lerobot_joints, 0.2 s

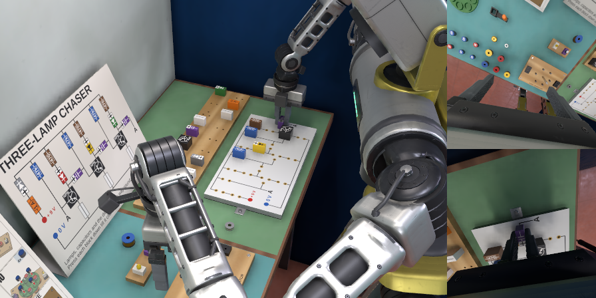R joints 1 102 -55 111 82 -35 123, 222 -481 798, 0 0 -100, -97 25 0, 15. L joints 65 46 -55 112 80 -111 59, 408 206 1006, 0 0 -100, 0 -100 0, 110. Torso joints 443. Base. Camera 256 757 1704, 8 -77 -64, -99 -12 1
{"right_j1.pos": 1.0, "right_j2.pos": 102.0, "right_j3.pos": -55.3, "right_j4.pos": 110.8, "right_j5.pos": 81.6, "right_j6.pos": -35.2, "right_j7.pos": 123.2, "right_grip.pos": 14, "left_j1.pos": 64.8, "left_j2.pos": 46.5, "left_j3.pos": -54.9, "left_j4.pos": 112.4, "left_j5.pos": 79.6, "left_j6.pos": -111.0, "left_j7.pos": 58.8, "left_grip.pos": 100, "t1.pos": 443.4, "forward.pos": 0.0, "left.pos": 0.0, "turn_left.pos": 0.0}

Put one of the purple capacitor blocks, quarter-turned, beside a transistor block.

{"right_j1.pos": 0.7, "right_j2.pos": 100.5, "right_j3.pos": -55.2, "right_j4.pos": 109.6, "right_j5.pos": 80.7, "right_j6.pos": -35.4, "right_j7.pos": 123.3, "right_grip.pos": 0, "left_j1.pos": 64.9, "left_j2.pos": 46.2, "left_j3.pos": -55.1, "left_j4.pos": 112.3, "left_j5.pos": 79.6, "left_j6.pos": -111.1, "left_j7.pos": 58.8, "left_grip.pos": 100, "t1.pos": 443.3, "forward.pos": 0.0, "left.pos": 0.0, "turn_left.pos": 0.0}
